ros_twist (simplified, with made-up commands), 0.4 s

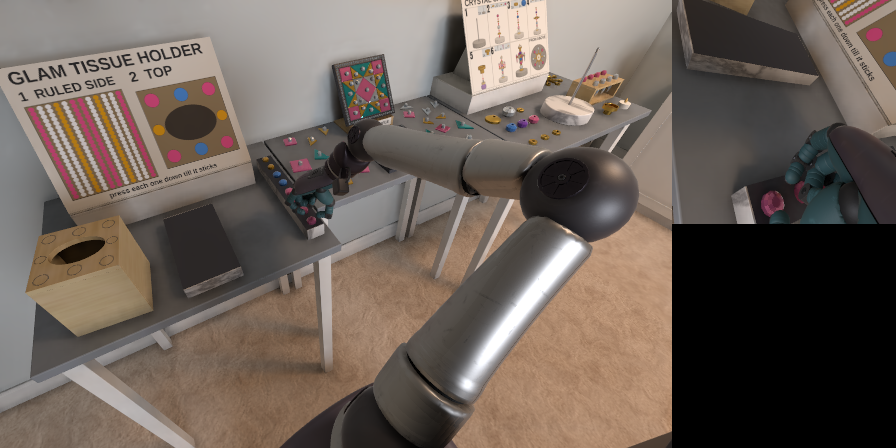R 505 -140 49, 0 2 -100, 72 69 1, 14, tips 17 27 106, 17 67 107, 6 43 74, -10 40 66, -22 39 60. Base. Camera 10 108 578, 59 -38 -71, -54 -84 0

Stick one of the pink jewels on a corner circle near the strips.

twist: {linear: {x: -0.001, y: -0.006, z: -0.004}, angular: {x: 0.00, y: 0.00, z: -0.01}}
gripper: {position: 0.014}
thumb: {thumb_x: 0.000, thumb_y: 0.000, thumb_z: 0.000}
index: {index_x: 0.000, index_y: 0.000, index_z: 0.000}
middle: {middle_x: 0.000, middle_y: 0.000, middle_z: 0.000}
ring: {ring_x: 0.000, ring_y: 0.000, ring_z: 0.000}
little: {little_x: 0.000, little_y: 0.000, little_z: 0.000}
cmd_vel: {linear: {x: 0.000, y: 0.000}, angular: {z: 0.000}}
